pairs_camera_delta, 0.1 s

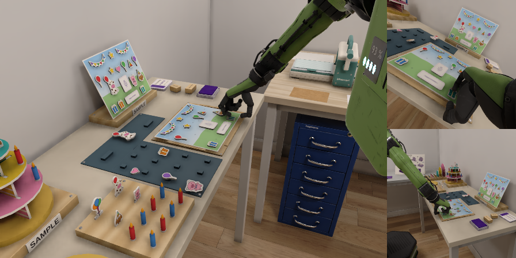R 139 -36 1069, -2 94 35, -95 -13 30, 16, tips 17 25 107, 17 69 108, 7 44 73, -10 40 65. Base. Camera 522, -1 -86 -51

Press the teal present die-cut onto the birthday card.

position x=+4 y=+4 z=+0 rotation rx=+0.0 ry=+0.3 rz=-0.4 grip=+1 thumb thumb_x=+0 thumb_y=+0 thumb_z=+0 index index_x=+0 index_y=+0 index_z=+0 middle middle_x=+0 middle_y=+0 middle_z=+0 ring ring_x=+0 ring_y=+0 ring_z=+1 | base forward=+0 left=+0 turn_left=+0.0
